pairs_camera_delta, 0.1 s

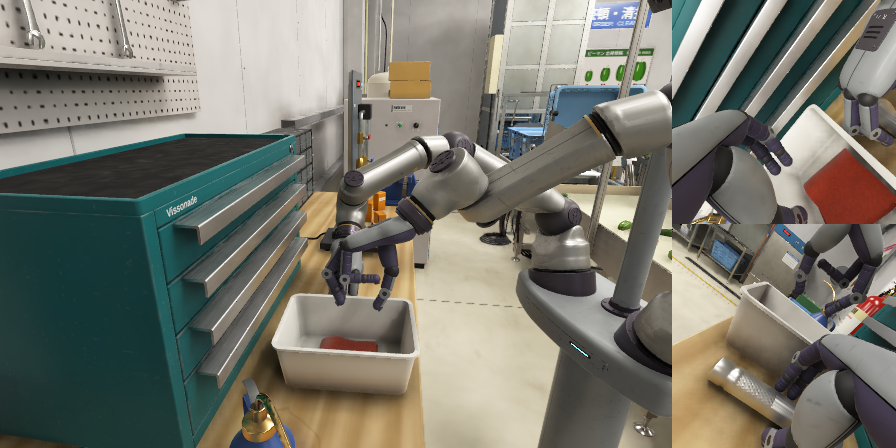R 28 181 808, -4 100 8, -15 7 -99, 42, tips 16 23 137, 25 80 138, 6 81 138, -11 31 89. L 39 124 639, -15 99 7, 98 15 -12, 46, tips 16 -20 136, 25 -83 137, 5 -82 138, -11 -30 88. Camera 464, -1 -94 -33

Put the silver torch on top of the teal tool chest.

R: position x=+0 y=+1 z=+0 rotation rx=+0.0 ry=+0.0 rz=+0.1 grip=-1 thumb thumb_x=+0 thumb_y=+1 thumb_z=+0 index index_x=+0 index_y=-1 index_z=+0 middle middle_x=+0 middle_y=-1 middle_z=+0 ring ring_x=+0 ring_y=+1 ring_z=-1 | L: position x=+0 y=+0 z=+0 grip=+1 thumb thumb_x=+0 thumb_y=+0 thumb_z=+0 index index_x=+0 index_y=+0 index_z=+0 ring ring_x=+0 ring_y=+0 ring_z=+0
